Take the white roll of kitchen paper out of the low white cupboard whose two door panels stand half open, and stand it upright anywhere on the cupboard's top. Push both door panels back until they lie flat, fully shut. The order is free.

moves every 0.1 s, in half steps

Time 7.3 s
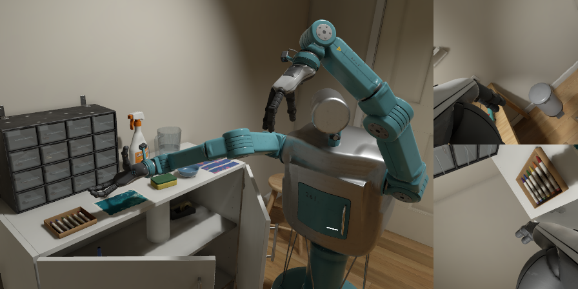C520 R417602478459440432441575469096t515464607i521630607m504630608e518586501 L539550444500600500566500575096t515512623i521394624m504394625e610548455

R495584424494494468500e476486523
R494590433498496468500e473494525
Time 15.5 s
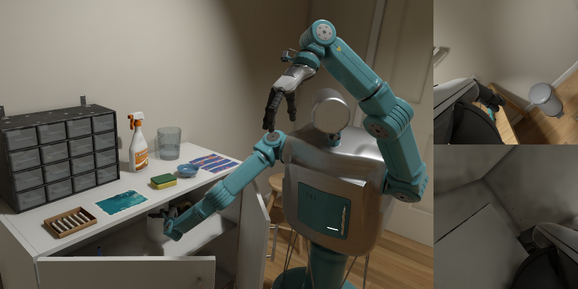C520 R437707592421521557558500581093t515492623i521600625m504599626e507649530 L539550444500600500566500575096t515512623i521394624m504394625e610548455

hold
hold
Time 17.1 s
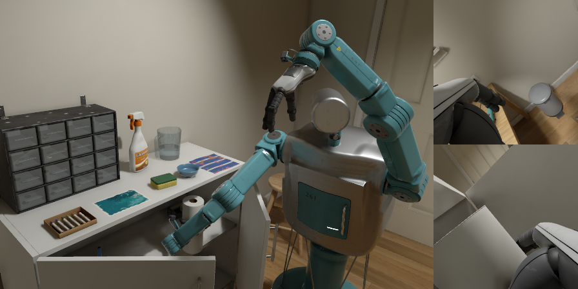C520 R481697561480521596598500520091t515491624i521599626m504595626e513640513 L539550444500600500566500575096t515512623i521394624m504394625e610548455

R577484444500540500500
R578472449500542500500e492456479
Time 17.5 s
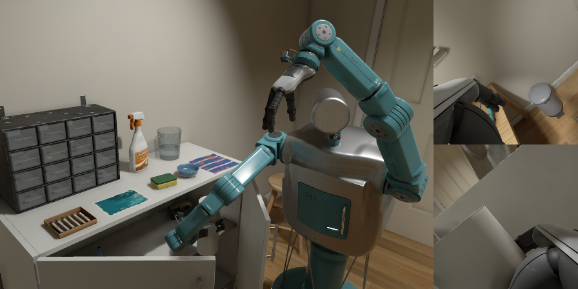C520 R500689550511522597599500489091t515491624i521599626m504595626e512631508 L538550444500600500566500575096t515512623i521394624m504394625e610548455

R556406492500528500500e494392468
R541396509501520498500e499392476
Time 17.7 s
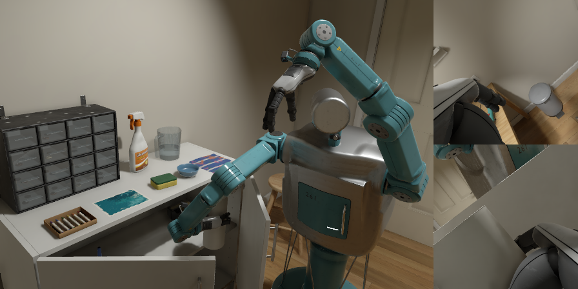C520 R505679550519522596598500481091t515491624i521599626m504595626e512619504 L539550444500600500566500575096t515512623i521394624m504394625e610548455

R530390521501514498500e501392487
R524388526503510499500e502392497
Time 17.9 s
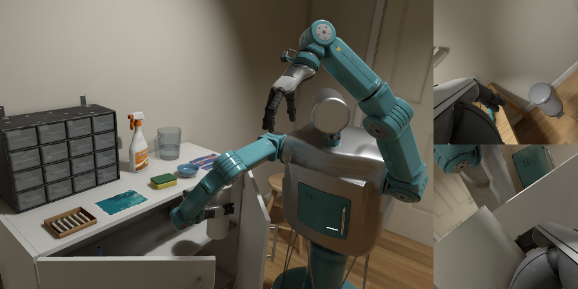C520 R508668552523521595597500476091t515491624i521599626m504595626e512608502 L538550444500600500566500575096t515512623i521394624m504394625e610548455

R522386530502510501500e502390508
R520388529501510498500e499392521
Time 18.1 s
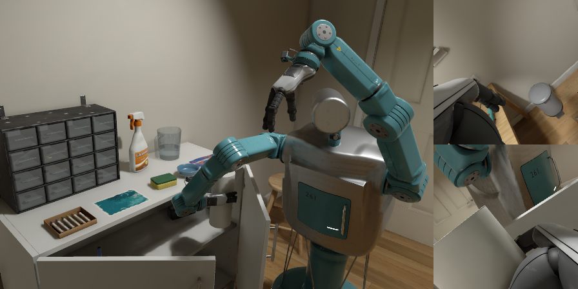C520 R511656555526522594596501473091t515491624i521599626m504595626e513596503 L539550444500600500566500575096t515512623i521394624m504394625e610548455

R520388529501508498500e503390530
R522390530501508498500t502518504i499491502m501493501e506390539
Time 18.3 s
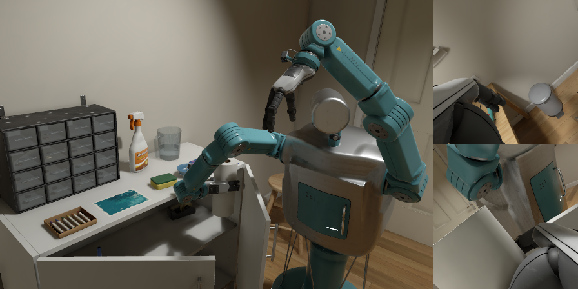C520 R513645558529521593596500471091t515491624i521599626m504595626e513584506 L539550444500600500566500575096t515512623i521394624m504394625e610548455

R522388530501508498500e515394544
R520388529501510498500e523400547
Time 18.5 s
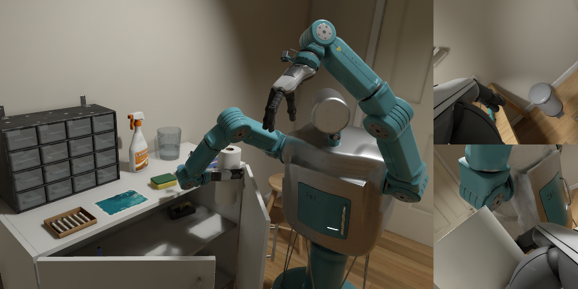C520 R515633561531522592595500468092t516490624i520599626m504595627e514573511 L539549444500600500566500575096t515512623i521394624m504394625e610548455

R521392527502508501500e532412543
R519396526503508499500t500518503e536416548
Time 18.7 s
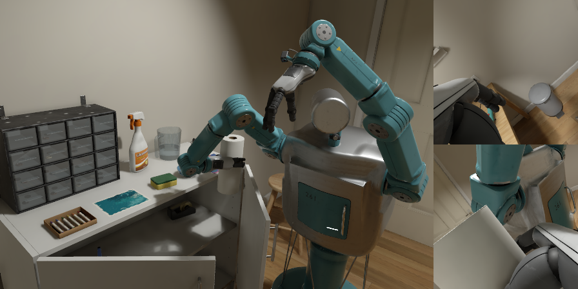C520 R517622564534522592594500465092t516490624i520600626m504595627e518563515 L539550444500600500566500575096t515512623i521394624m504394625e610548455

R517410522503506499500e534432544
R512430519501506498500
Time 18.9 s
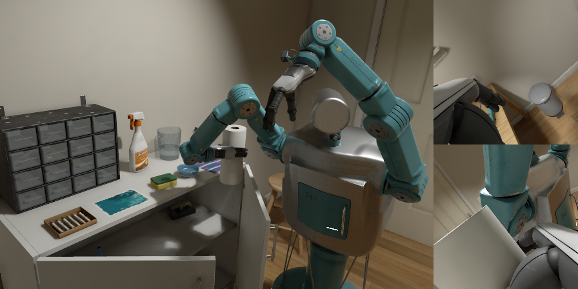C520 R519613566536521591593500463091t515491624i520599626m504594627e522555521 L539549444500600500566500575096t515512623i521394624m504394625e610548456

R507460511
hold
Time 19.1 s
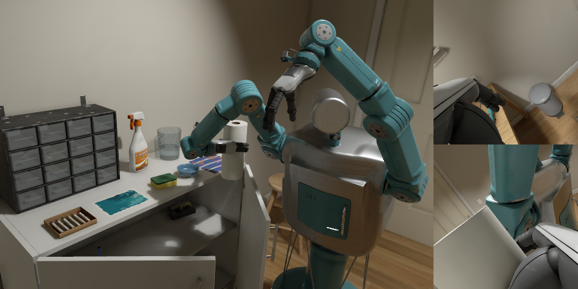C520 R520609567537521590592500462091t515490624i520599626m504594627e524552522 L539550444500600500566500575096t515512623i521394624m504394625e610548456

hold
hold
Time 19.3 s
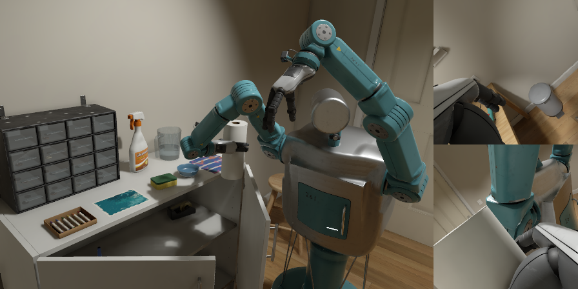C520 R520609567537521590592500462091t515490624i520599626m504594627e524552522 L539550444500600500566500575096t515512623i521394624m504394625e610548456

R494472501502502501500
R485448502e515478518
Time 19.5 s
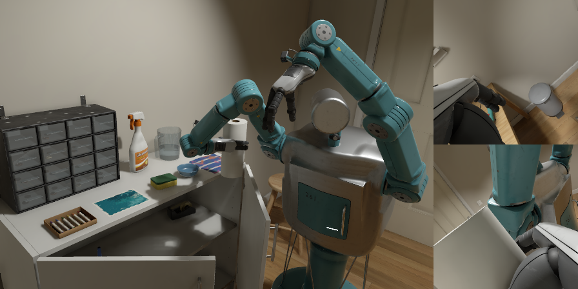C520 R519606567538521590592500461091t515490624i520599626m504594627e525551523 L538550444500600500566500575096t515512623i521394624m504394625e610548456

R461446509500494500500e508484514
R437464515500482500500e493504500
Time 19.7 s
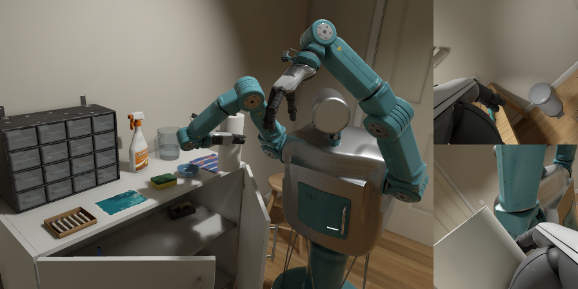C520 R514600569535521591593500464091t515490624i520599626m504594627e526549525 L539549444500600500566500575096t515512623i521394624m504394625e610548455

R416484519501470498500e482522484
R406496520501464498500e477532476
